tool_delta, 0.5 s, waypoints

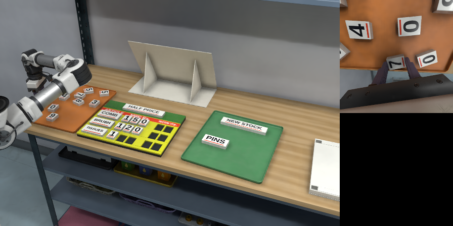R -634 894 1500, 0 100 0, -10 0 -99, 45. Base. Camera 1801, -1 55 84, 100 1 0

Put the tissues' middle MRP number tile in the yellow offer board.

R503502473500500500490 B500500500
